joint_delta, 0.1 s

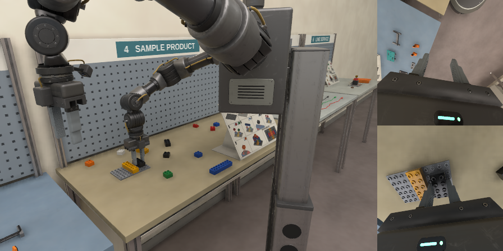R joints 70 10 -106 65 -64 -9 -2, 545 -129 33, 0 0 -100, -55 -84 0, 31. L joints 137 55 -136 117 -74 19 -146, 440 420 380, 0 0 -100, -93 36 0, 54. Torso joints 932. Base. Camera 53 870 575, 22 -92 -32, -97 -23 -3

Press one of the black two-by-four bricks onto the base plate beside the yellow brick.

R498498499497502500498469 B500500500
